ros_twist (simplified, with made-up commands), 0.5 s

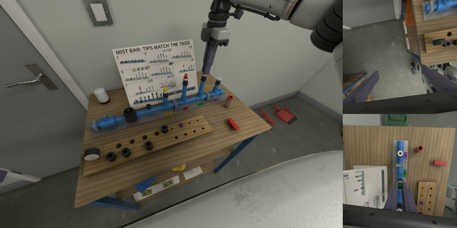R 571 -334 201, 0 0 -100, -100 8 0, 12. L 320 385 189, 0 0 -100, 0 -100 0, 128. Base. Head -18 49. Camera 144 -24 464, 63 -21 -75, -31 -95 0

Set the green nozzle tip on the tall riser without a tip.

right_twist: {linear: {x: 0.002, y: 0.000, z: -0.004}, angular: {x: 0.00, y: 0.00, z: 0.00}}
right_gripper: {position: 0.000}
left_twist: {linear: {x: 0.000, y: 0.000, z: 0.000}, angular: {x: 0.00, y: 0.00, z: 0.00}}
left_gripper: {position: 0.128}
cmd_vel: {linear: {x: 0.000, y: 0.000}, angular: {z: 0.000}}
head: {pan: 0.00, tilt: 0.00}
